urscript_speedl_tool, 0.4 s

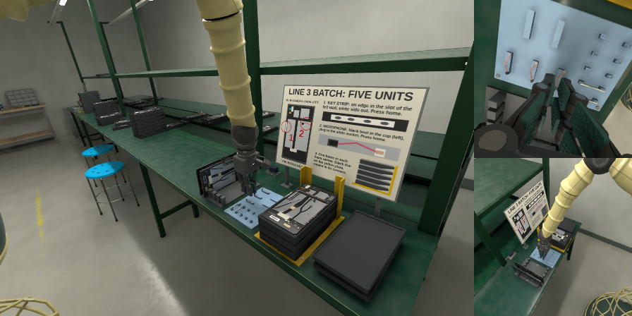R 1 441 704, -1 99 11, -73 6 -68, 8. Camera 503, -4 41 91, 100 9 0

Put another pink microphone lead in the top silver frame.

speedl(in_tool([-0.062, 0.015, 0.055, 0.06, 0.02, 0.19]), a=5)
rq_move(235)
